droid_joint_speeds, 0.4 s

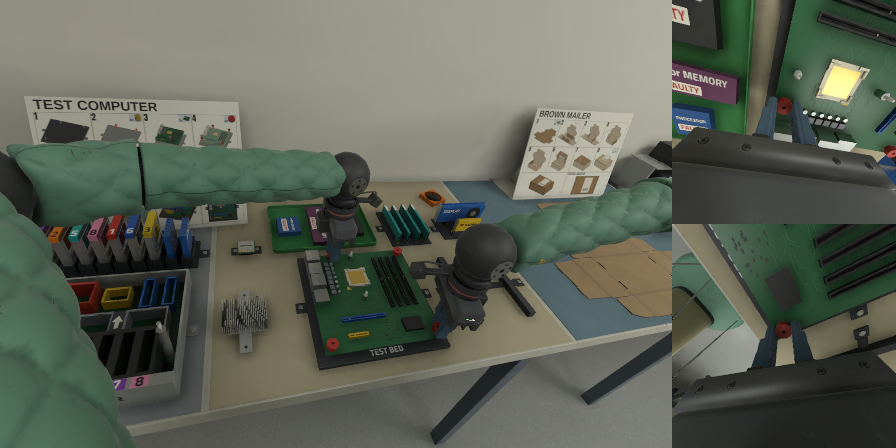R joints 94 45 -105 138 -98 80 -164, 494 -111 847, 0 0 -100, 97 -23 0, 21. L joints 93 35 -101 110 89 -80 165, 711 57 850, 0 0 -100, -100 -1 0, 20. Torso joints 583. Base. Camera 208 247 1380, 72 -27 -64, -23 -96 14

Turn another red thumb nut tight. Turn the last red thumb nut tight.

[-0.07, 0.02, 0.08, 0.00, -0.01, 0.06, 1.96, 0.87, 0.01, 0.00, -0.02, 0.00, 0.01, 0.00, -1.97, 0.87, -0.001, 0.000, 0.000, 0.000]
